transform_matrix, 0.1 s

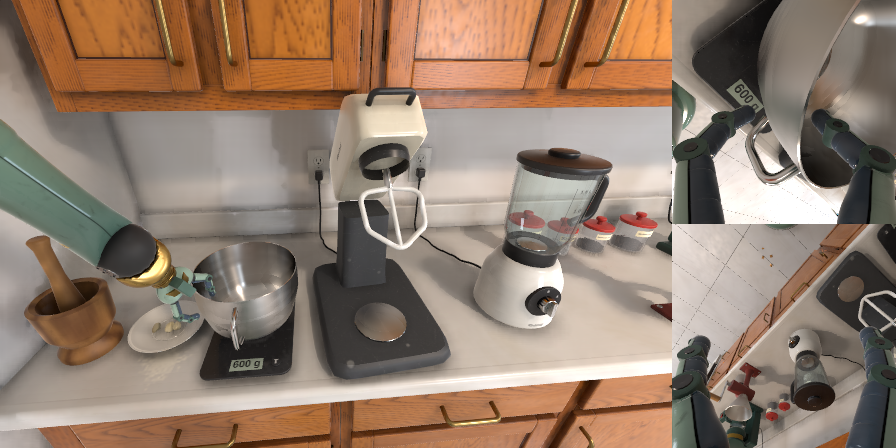R 359 5 642, 0 0 -100, 0 100 0, 83, tips 0 -50 96, 0 49 97. L 244 480 157, 46 9 -89, 87 18 46, 32, tips 0 21 96, 0 -22 97. Camera 100 61 506, 68 57 -46, 64 -77 0
right matrix: -1.000 0.001 -0.003 0.359 0.001 1.000 -0.001 0.005 0.003 -0.001 -1.000 0.642; gripper: 0.083; thumb: 0.000 -0.050 0.096; index: 0.000 0.049 0.097
left matrix: -0.207 0.866 0.455 0.244 0.978 0.185 0.094 0.480 -0.003 0.465 -0.885 0.157; gripper: 0.032; thumb: 0.000 0.021 0.096; index: 0.000 -0.022 0.097

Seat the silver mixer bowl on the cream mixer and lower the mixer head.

right matrix: -1.000 0.001 -0.002 0.359 0.001 1.000 0.000 0.005 0.002 0.000 -1.000 0.642
left matrix: -0.208 0.865 0.456 0.244 0.978 0.185 0.096 0.480 -0.001 0.466 -0.885 0.139; gripper: 0.023; thumb: 0.000 0.016 0.096; index: 0.000 -0.017 0.097
